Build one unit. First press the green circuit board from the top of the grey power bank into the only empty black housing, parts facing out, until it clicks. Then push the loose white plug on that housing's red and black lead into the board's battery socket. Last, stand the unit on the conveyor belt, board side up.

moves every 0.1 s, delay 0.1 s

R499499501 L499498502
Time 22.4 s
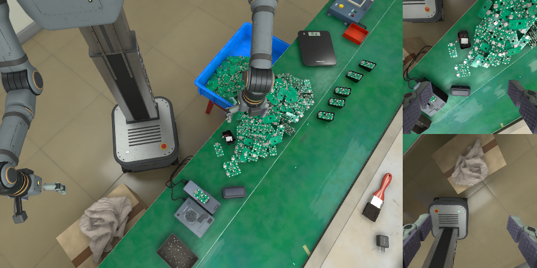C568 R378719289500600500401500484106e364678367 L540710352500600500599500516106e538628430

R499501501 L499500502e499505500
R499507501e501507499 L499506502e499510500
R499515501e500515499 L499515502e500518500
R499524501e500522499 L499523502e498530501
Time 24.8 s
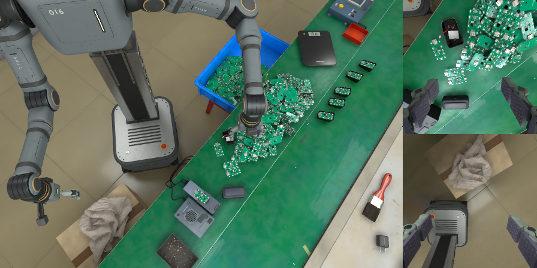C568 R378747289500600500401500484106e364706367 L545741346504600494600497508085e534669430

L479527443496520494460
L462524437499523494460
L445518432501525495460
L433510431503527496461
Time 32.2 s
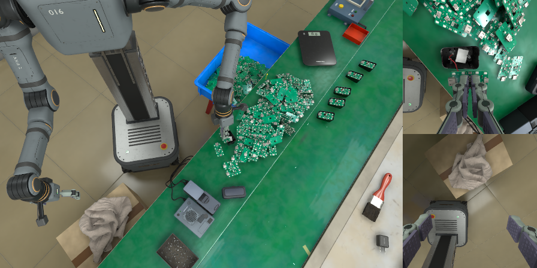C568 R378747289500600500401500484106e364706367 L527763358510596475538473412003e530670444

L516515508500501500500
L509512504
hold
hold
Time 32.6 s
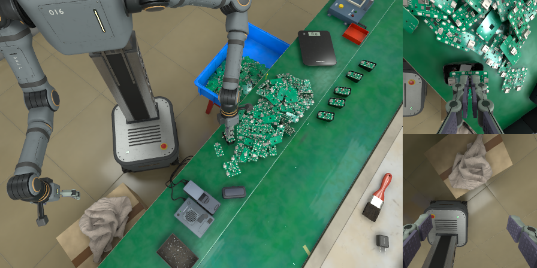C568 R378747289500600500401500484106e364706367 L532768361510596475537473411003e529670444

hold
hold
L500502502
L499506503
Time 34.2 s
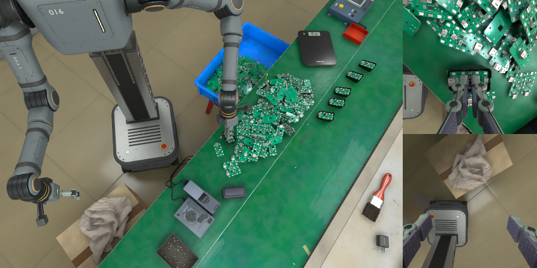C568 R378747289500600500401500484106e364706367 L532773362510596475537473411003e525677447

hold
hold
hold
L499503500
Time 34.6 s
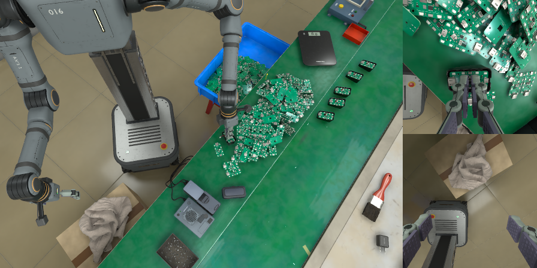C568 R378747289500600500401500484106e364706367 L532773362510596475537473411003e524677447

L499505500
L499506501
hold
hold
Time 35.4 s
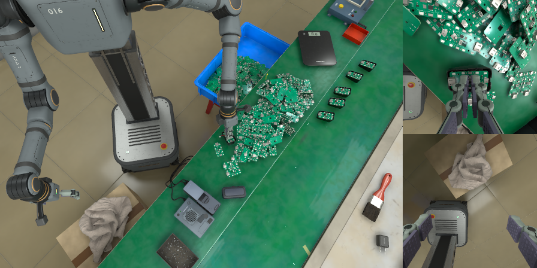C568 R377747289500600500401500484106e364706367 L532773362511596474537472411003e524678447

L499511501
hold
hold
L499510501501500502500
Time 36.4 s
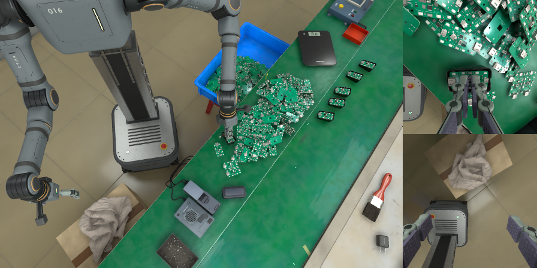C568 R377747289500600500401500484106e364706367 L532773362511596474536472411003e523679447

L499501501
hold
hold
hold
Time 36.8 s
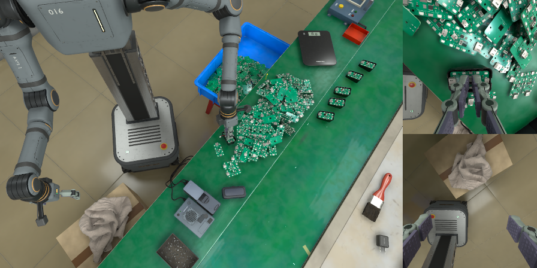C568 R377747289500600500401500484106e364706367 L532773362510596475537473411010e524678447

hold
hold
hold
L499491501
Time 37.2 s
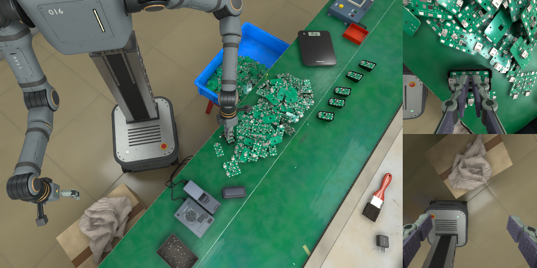C568 R377747289500600500401500484106e364706367 L532773362510596475537473411010e524678447

L499483501500499500500
L500479499500492501500
L499482499501484503500
L500487498502473505500
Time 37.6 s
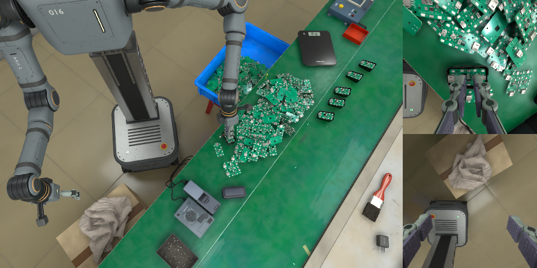C568 R378747288500600500401500484106e364706367 L532769362510596475539473412011e528672445

L501491497503465507500
L502494495504456508500
L503495494505450509540
L502495493505446510540
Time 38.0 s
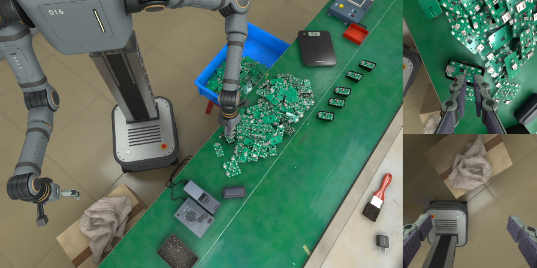C568 R378747289500600500401500484106e364706367 L533766361511598482569479431011e528673443

L502494493505445510540
L502494493504447510540
L501494494504450509538
L501495495504456508500
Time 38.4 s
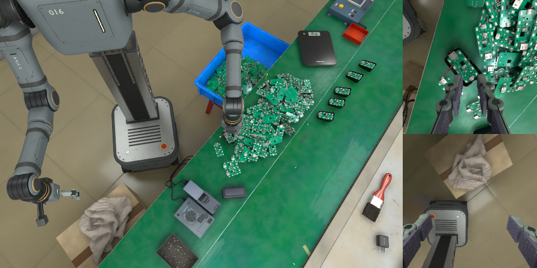C568 R378747289500600500401500484106e364706367 L534765358507600493598492483028e524682439

L501496496504463506500
L501497497503471505500
L500497498502479503500
L499498499501488502500
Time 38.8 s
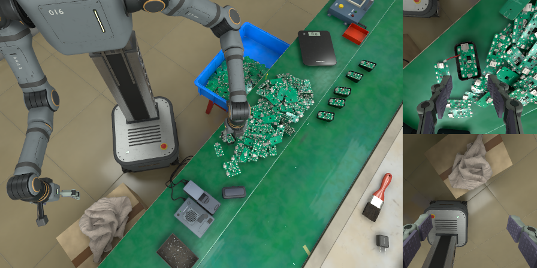C568 R378747289500600500401500484106e364706367 L535763356501600500596500528055e522686435

L499498500
hold
hold
hold
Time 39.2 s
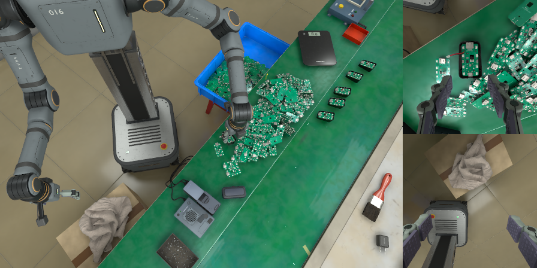C568 R378747289500600500401500484106e364706367 L535763356499600500592501538055e522687434

L500506501
L500514501
L500520501
L499521500
L499520500499500499500
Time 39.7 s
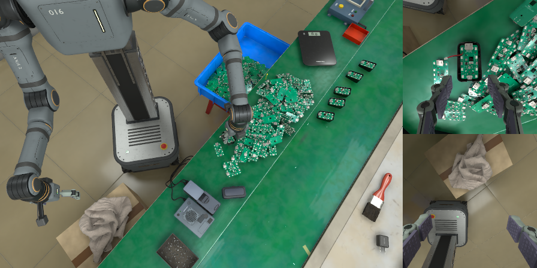C568 R378747289500600500401500484106e364706367 L535767356498600501593501538055e520690433

L499518501
L499512501
L499506501
hold
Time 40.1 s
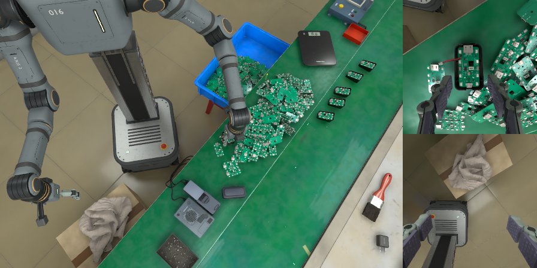C568 R378747289500600500401500484106e364706367 L535774356499600500593501538055e516694432

hold
hold
L499499501500500500479
hold
hold
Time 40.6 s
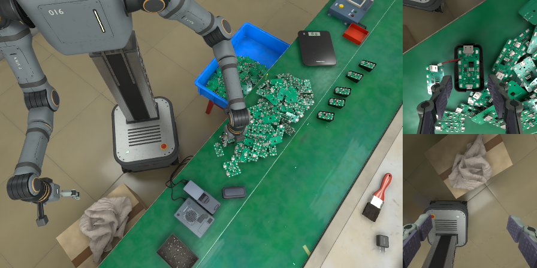C568 R378747289500600500401500484106e364706367 L535774356499600500593501538055e515694432

hold
hold
hold
hold
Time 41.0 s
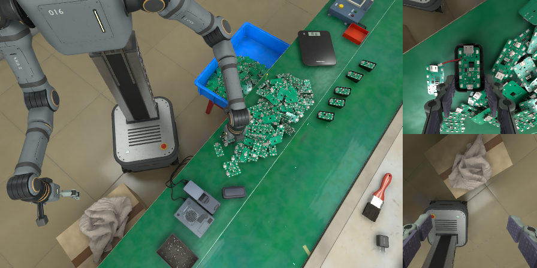C568 R378747289500600500401500484106e364706367 L535774356499600500593501538042e515694432

hold
L502488500
L504475499499498500500
L503460494499492501500
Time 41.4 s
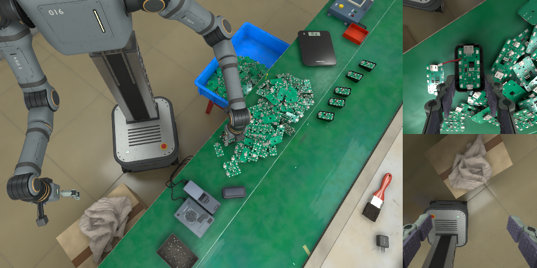C568 R378747289500600500401500484106e364706367 L535773356499600500592501538042e516694432

L499452487498484503500
L495457473497468508500
L492468457497453513500
L485479440498441520500
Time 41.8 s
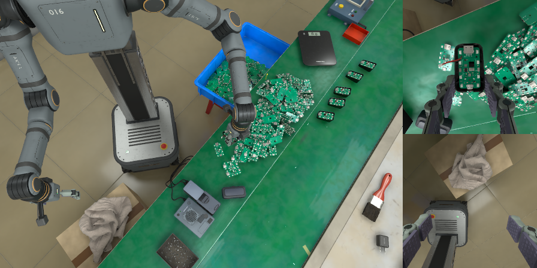C568 R378747289500600500401500484106e364706367 L536759350495600496581506558042e523686432

R501500500500499499476 L476485429500436524500
R509502500500493495500 L464484423503437527500
R520503500501484489500 L454480421506441529500
R536504500500472480500 L446474424508449529500
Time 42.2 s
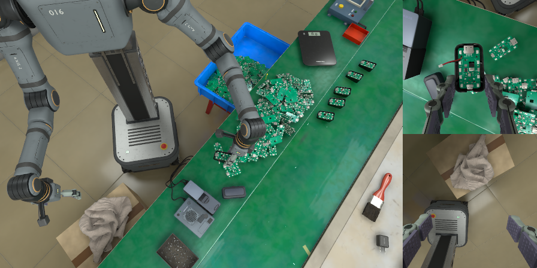C568 R379747288502600500402502480103e364706367 L528754327474595486520519596042e517694414

R550503499499462471500 L442469427510456529500
R563498499494455462500 L439464432512463528500
R571490500490451456500 L437460436514469527500
R572478499483453451500 L434455442515474526500
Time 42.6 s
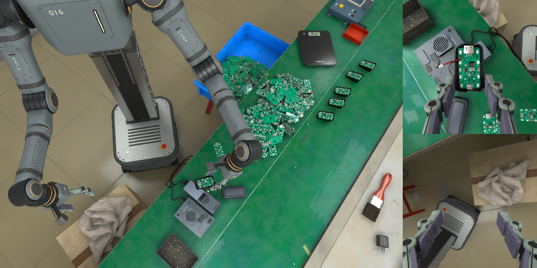C568 R396748288533594506425530441082e364705365 L510744303452585479467505594042e507696393

R569467498478457448500 L433451447517477524500
R562456495473464446500 L432447453518481523500
R553448491469471446500 L431444458519484521500
R542440485465481446500 L430442463520487519500
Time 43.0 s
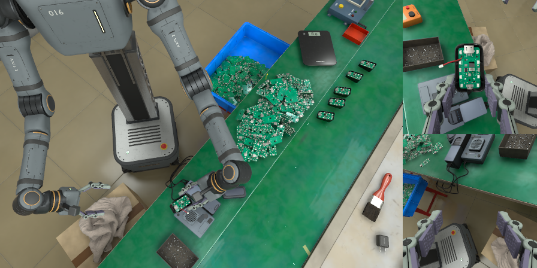C568 R419738287575565514484538409082e364702361 L488729285435574480447475581042e497690375

R532435479463489447500 L430440468520489517500
R519431472462499448500 L430438474521491515500
R508430467462507451500 L430437480521493513500
R496435464465514456500 L435440487521495511500
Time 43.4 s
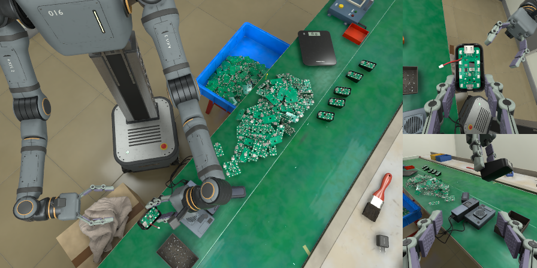C568 R430718280598517508509499400082e363699356 L465710274424564488445447564042e487680361

R488442463469518463500 L441445492519496508500
R484456468476519472500 L453455497516498506500
R485468475483517480500 L465466500512499504500
R490481486490511488500 L479479502
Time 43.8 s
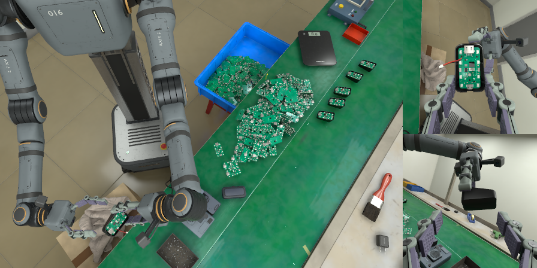C568 R427700268597477492484467407082e362695352 L446693270419559497448430549042e479669352

R495490494
hold
R500498501500501499500
hold
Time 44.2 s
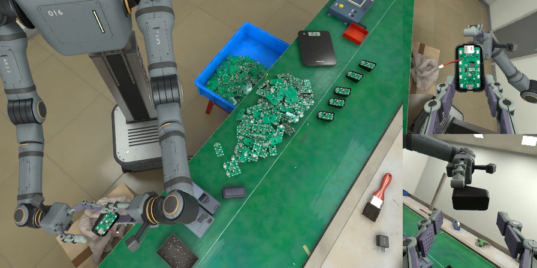C568 R425697265594469487475463410082e362695351 L443689270418557500449427546042e476665351

hold
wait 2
R500497504 L500499504
R500496504
hold
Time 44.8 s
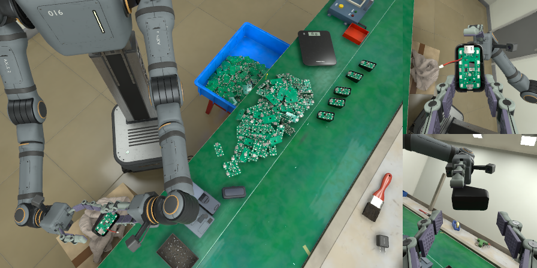C568 R425697265594469487475463410082e362695352 L443690270418557500449427546042e476665351

hold
hold
L499499502
L494502502500499500500
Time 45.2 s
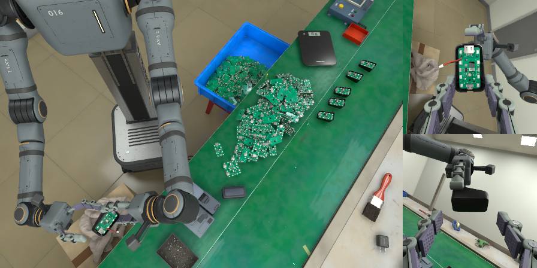C568 R425697266594469487475463410082e362696353 L443690270418557500449427546042e476666351

L488506503501499500500
L484509503
L483510503
L484509503
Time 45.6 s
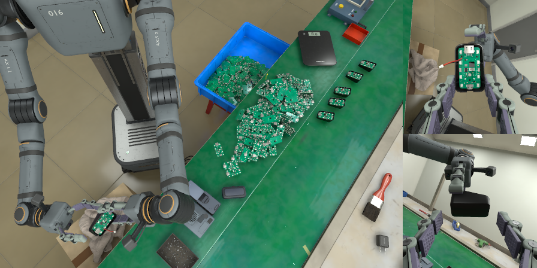C568 R425697265594469487475463410082e362696353 L439692270418557500449427545042e475667351

L486508502
L490505502
hold
hold
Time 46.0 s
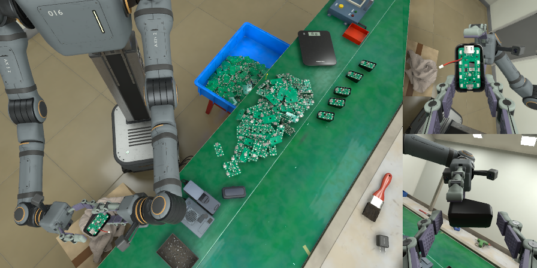C568 R425697265594469487475463410082e362696353 L435695270418557500449427545042e472669352

hold
L500499503
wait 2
R500499502500500500474
hold
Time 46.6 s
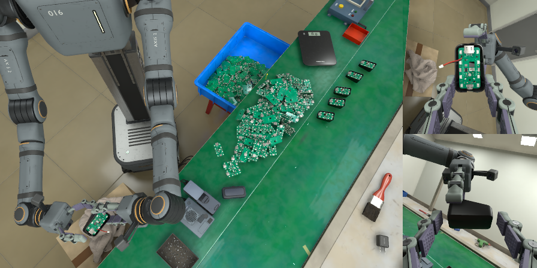C568 R425697265594469487475463410082e362696353 L435695270418557500449427545042e472669352

hold
hold
hold
hold
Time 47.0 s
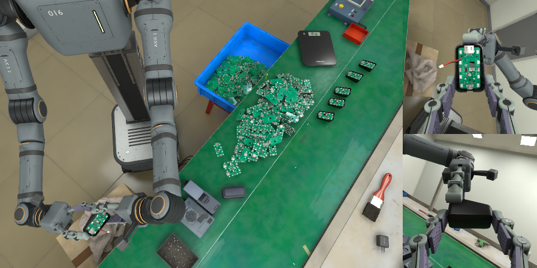C568 R425697265594469486475463410066e362696353 L435695270418557500449427545042e472669352

hold
hold
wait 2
L500499502500500500514
hold
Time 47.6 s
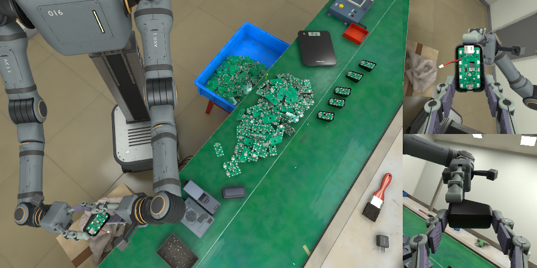C568 R425697265594469486475463410066e362696353 L435695270418557500449427545042e472669352

hold
hold
R500498502
hold
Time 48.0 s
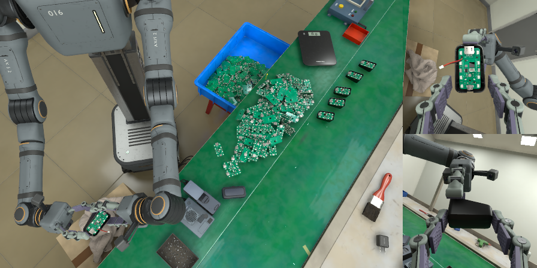C568 R425697266594469487475463410066e362696353 L435695270418557500449427545056e472669352

hold
hold
hold
R495502502 L504495503
R490504503 L508491503499500502500
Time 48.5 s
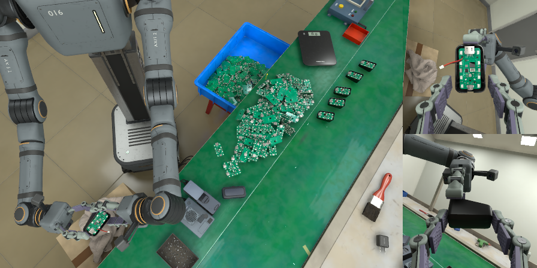C568 R425697266594469487475463410066e362696353 L435695270418557500449427545056e472669352

R486500506500498499500 L509486504493503505500
R484491509500496498500 L505482505485507509500
R484480514501492497500 L499479508475511514500
R484471519501488495500 L495476511466514517460
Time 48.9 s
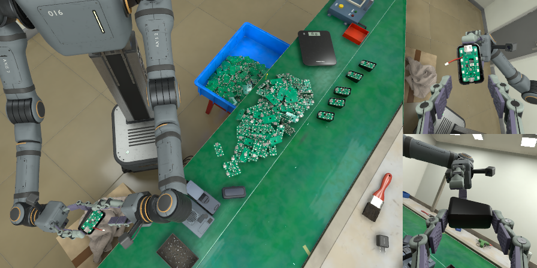C568 R420697267594468489477464410066e360696353 L437691271415552498455429554056e474670352

R484465525502483493500 L493474516459516519500
R484463529503480492500 L494472521454517519500
R485465531503478491500 L495474523454517517500
R486469530502478492500 L496478524455516514500
